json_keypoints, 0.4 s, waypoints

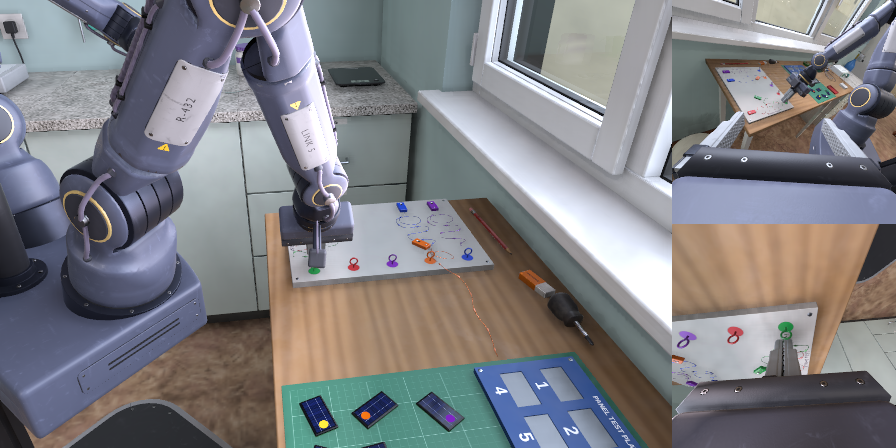R 326 -288 22, 35 31 -88, -69 72 -1, 1. L 378 51 249, -4 -93 -38, -95 -7 29, 110. Camera -228 -743 500, 69 51 -50, 60 -80 0
{"right": {"points": [284.2, -325.6, 128.3, 332.9, -295.6, 22.2, 318.4, -280.5, 22.0]}, "left": {"points": [383.8, 162.5, 294.4, 316.4, 46.8, 268.2, 440.5, 56.0, 230.5]}}

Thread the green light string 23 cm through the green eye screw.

{"right": {"points": [277.3, -328.4, 129.3, 334.5, -307.3, 23.4, 302.7, -274.1, 22.8]}, "left": {"points": [383.6, 162.3, 294.5, 316.2, 46.6, 268.2, 440.3, 55.8, 230.7]}}
